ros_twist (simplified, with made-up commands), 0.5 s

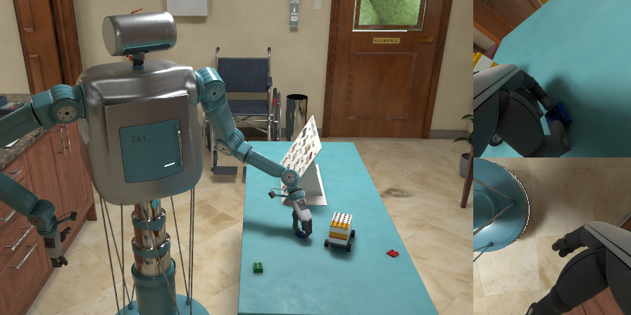R -3 -303 766, -73 41 -55, 45 -33 -83, 96, tips 15 -12 123, 21 106 124, 4 106 125. L 264 511 722, 1 0 -100, -100 -3 -1, 9, tips 17 -29 106, 18 -62 108, 6 -43 74. Base. Camera 1496 -393 1707, -82 42 -40, 46 89 0

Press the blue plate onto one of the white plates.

right_twist: {linear: {x: 0.000, y: 0.000, z: 0.000}, angular: {x: 0.00, y: 0.00, z: 0.00}}
right_gripper: {position: 0.096}
right_thumb: {thumb_x: 0.000, thumb_y: 0.000, thumb_z: 0.000}
right_index: {index_x: 0.000, index_y: 0.000, index_z: 0.000}
right_middle: {middle_x: 0.000, middle_y: 0.000, middle_z: 0.000}
left_twist: {linear: {x: 0.003, y: 0.001, z: 0.074}, angular: {x: 0.00, y: 0.00, z: 0.05}}
left_gripper: {position: 0.000}
left_thumb: {thumb_x: 0.002, thumb_y: -0.019, thumb_z: -0.006}
left_index: {index_x: 0.002, index_y: 0.012, index_z: -0.008}
left_middle: {middle_x: 0.001, middle_y: 0.000, middle_z: -0.010}
cmd_vel: {linear: {x: 0.000, y: 0.000}, angular: {z: 0.000}}
